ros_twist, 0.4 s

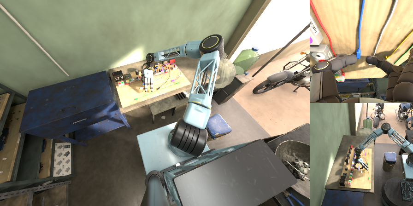R 723 47 36, -11 39 -91, -99 -10 8, 21, tips 0 -24 158, 30 124 157, 0 21 160, -30 120 161. Camera 4 181 850, 48 -17 -86, -33 -94 0

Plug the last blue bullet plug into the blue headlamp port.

twist: {linear: {x: 0.014, y: -0.004, z: -0.034}, angular: {x: 0.15, y: -0.13, z: -0.11}}
gripper: {position: 0.021}
thumb: {thumb_x: 0.000, thumb_y: 0.000, thumb_z: 0.000}
index: {index_x: 0.000, index_y: 0.000, index_z: 0.000}
middle: {middle_x: 0.000, middle_y: 0.000, middle_z: 0.000}
ring: {ring_x: 0.000, ring_y: -0.003, ring_z: 0.003}
